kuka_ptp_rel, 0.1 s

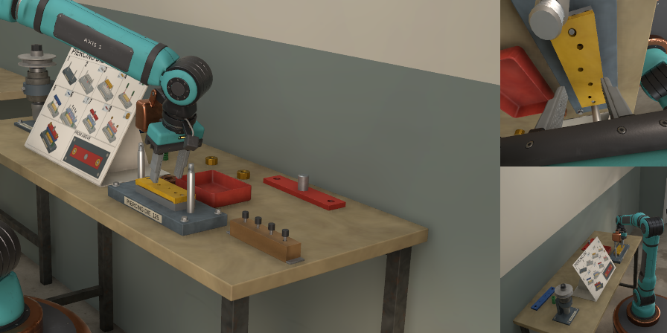R joints 61 -9 121 12 84 -145, 310 -346 80, 6 33 -94, -99 15 0, 49. Base. Camera -795 -1626 590, 70 66 -28, 69 -72 3

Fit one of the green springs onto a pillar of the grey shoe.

PTP_REL {A1 -2.63, A2 -0.14, A3 -0.70, A4 -0.12, A5 -1.56, A6 5.95}
GRIP(46.2)
